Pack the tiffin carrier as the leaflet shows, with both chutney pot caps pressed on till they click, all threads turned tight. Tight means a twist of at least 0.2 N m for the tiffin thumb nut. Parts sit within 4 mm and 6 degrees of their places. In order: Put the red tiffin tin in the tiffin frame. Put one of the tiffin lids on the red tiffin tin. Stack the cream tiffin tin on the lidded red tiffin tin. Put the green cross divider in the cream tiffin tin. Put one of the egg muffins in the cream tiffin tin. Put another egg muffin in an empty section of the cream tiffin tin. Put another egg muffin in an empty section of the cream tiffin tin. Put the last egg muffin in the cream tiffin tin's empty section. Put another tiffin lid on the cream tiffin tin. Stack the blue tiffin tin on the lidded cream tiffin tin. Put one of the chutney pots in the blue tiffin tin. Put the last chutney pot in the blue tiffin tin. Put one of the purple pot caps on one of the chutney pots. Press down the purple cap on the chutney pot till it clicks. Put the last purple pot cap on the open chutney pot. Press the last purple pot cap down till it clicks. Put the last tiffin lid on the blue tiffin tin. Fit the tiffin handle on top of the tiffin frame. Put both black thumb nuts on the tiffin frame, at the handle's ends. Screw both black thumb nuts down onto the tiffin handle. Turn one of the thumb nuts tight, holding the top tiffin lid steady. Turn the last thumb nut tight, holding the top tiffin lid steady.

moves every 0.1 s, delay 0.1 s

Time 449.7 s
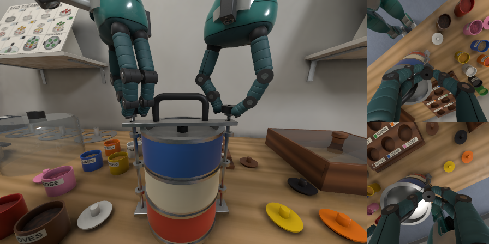C514 R520505300500600502582501443015t500483645i512515647m488516646e589461273 L482506298502600503432499574017t500517645i512484646m488483647e407458288 E509514

hold
R499502500e500497499 L500502500
R499504500 L500505500
R499504500 L500505500
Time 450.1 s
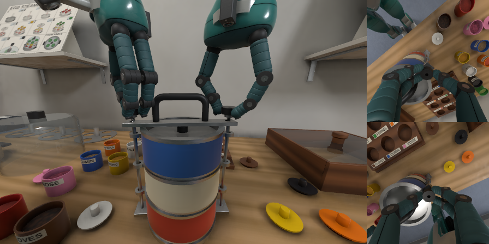C514 R520506301500600502582501443015t500484645i512515647m488516647e589461273 L482506298502600503432499574017t500517645i512484646m488483647e407458288 E509514

R499504500 L499504500
hold
L500502500t500489496i500507498m500511496
Lt500487495m500512496
R499502499 Lt500486495i500508498m500513496
R499502499500503500500 L500502500500504500500
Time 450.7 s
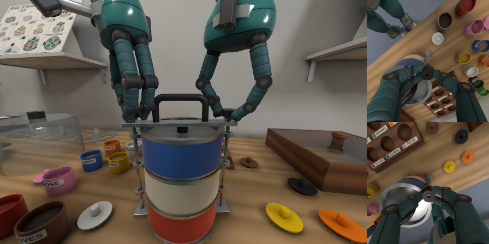C514 R520507301500600502582501443015t500484645i512515647m488516647e589461273 L482507298502600503432499574017t500518645i512484646m488484647e407459288 E509514

R499502500500522501500 L500502500500523501500t500487495m500512496
R499502500500543501500 L500502500500544502500i500507498m500511496
R499502500500553501500 L501502501500554502500
R499502500500555501500t500511496i500490497m500492497e501494499 L501502501500556501500
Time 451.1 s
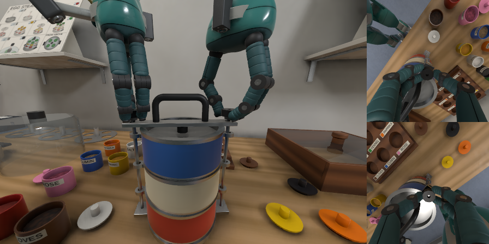C514 R521507301500600502560502420015t500484645i512515647m488516646e589460272 L482507298502600503461498592017t500518646i512484646m488485647e408460289 E509514

R500502500501555501500 L501502500501556501500
R500502500501555501500 L501502500501556501500t500488496
R500502500500555501500i500491497e501494498 L501502500501556502500
R500502500500552501500 L501502500501552502500m500510497
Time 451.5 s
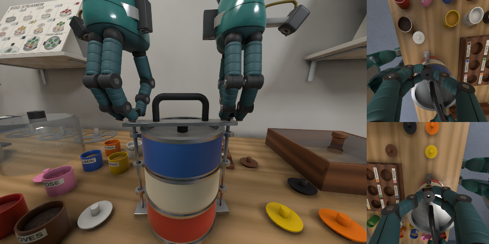C514 R521506301500600503482503402015t500483645i512515647m488515646e589458272 L483507298503600503541496591017t500518646i512484646m488485647e409463290 E509514

R500502500500533501500m500493498 L501502500500533501500
L501502500500512500500
hold
hold
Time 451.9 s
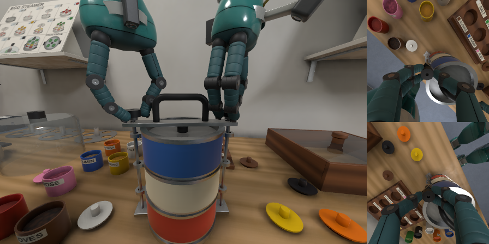C514 R521507301500600502438502422015t500483645i512515647m488515646e590456271 L483507298502600503580497560017t500518646i512484646m488484647e409465290 E509514

R500502500499502500500t500506498i500496499m500496499 L500502500498502501500t500494498i500504499m500505499
R500502500498500500500t500501500i500499500m500499500 L500502500497500503500t500501500i500501500m500501500
R500502500498480500500t500499500i500502500m500501500 L500502501498480502500t500501500i500498500m500499500
R500502500499458500500t500498500i500503500m500503500 L500502501500458501500t500502500i500497500m500497500
